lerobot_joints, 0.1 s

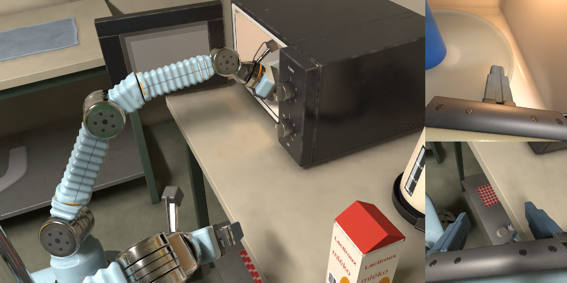R joints -6 -27 3 109 16 65 102, 353 -182 77, 51 56 -65, 86 -33 38, 94. L joints -25 28 -23 60 13 40 153, 729 167 70, 80 -29 -53, -34 -94 0, 0. Torso joints 241. Camera 238 -645 670, 23 75 -62, 93 -35 -9
{"right_j1.pos": -6.0, "right_j2.pos": -27.5, "right_j3.pos": 2.8, "right_j4.pos": 108.9, "right_j5.pos": 15.7, "right_j6.pos": 65.1, "right_j7.pos": 102.3, "right_grip.pos": 100, "left_j1.pos": -24.6, "left_j2.pos": 27.5, "left_j3.pos": -23.4, "left_j4.pos": 60.5, "left_j5.pos": 13.2, "left_j6.pos": 40.3, "left_j7.pos": 153.5, "left_grip.pos": 0, "t1.pos": 241.4}

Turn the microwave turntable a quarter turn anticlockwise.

{"right_j1.pos": -6.0, "right_j2.pos": -27.5, "right_j3.pos": 2.8, "right_j4.pos": 108.9, "right_j5.pos": 15.8, "right_j6.pos": 65.1, "right_j7.pos": 102.3, "right_grip.pos": 100, "left_j1.pos": -24.2, "left_j2.pos": 28.5, "left_j3.pos": -23.1, "left_j4.pos": 59.4, "left_j5.pos": 13.5, "left_j6.pos": 40.5, "left_j7.pos": 153.1, "left_grip.pos": 0, "t1.pos": 241.3}
